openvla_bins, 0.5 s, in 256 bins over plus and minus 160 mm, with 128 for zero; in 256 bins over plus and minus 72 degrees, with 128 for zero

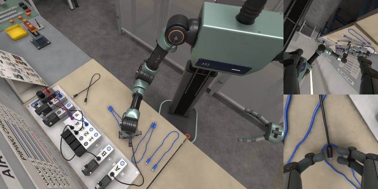R -70 251 940, -6 45 89, -99 7 -10, 24, tips 0 -21 130, 12 20 131, -12 20 131. L 508 151 761, -84 -21 50, -32 94 -14, 126, tips 0 75 145, 12 -74 147, -12 -74 147. Base. Camera 1780, 2 -51 -86

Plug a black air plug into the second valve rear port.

116 135 137 128 128 128 49 128 128 128 128 128 128 128 128 128 128 128 128 128 128 128 255 128 128 128 128 128 128 128 128 128 128 128 128
